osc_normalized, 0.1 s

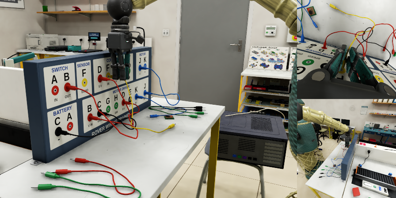R 744 52 1066, 0 0 -100, -1 100 0, 12. Camera 224 888 1233, 42 -87 -25, -90 -44 1

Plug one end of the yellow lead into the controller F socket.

[0.013, 0.000, -0.002, 0.000, 0.000, 0.000, 1.00]
